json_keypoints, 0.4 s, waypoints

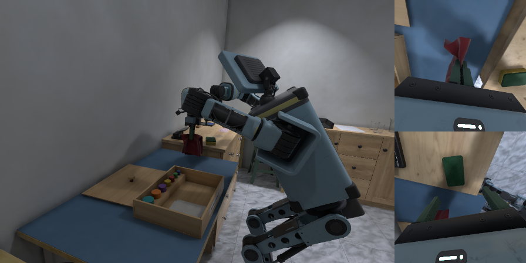R 442 -216 201, 0 -1 -100, -89 -45 0, 100. L 520 -15 154, 1 -1 -100, 0 -100 1, 4. Base. Camera 141 978 462, 32 -91 -25, -94 -34 5
{"right": {"points": [442.0, -214.2, 320.7, 495.6, -188.6, 200.5, 389.0, -242.8, 200.9]}, "left": {"points": [518.5, -14.1, 273.9, 519.5, -27.0, 154.0, 519.6, -3.3, 153.8]}, "base": [0.0, 0.0, 0.000]}

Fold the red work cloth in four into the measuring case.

{"right": {"points": [442.0, -214.2, 320.6, 495.6, -188.7, 200.4, 389.1, -242.9, 200.8]}, "left": {"points": [518.3, -14.2, 273.4, 519.3, -25.1, 153.5, 519.4, -5.1, 153.3]}, "base": [-0.1, -0.1, 0.000]}
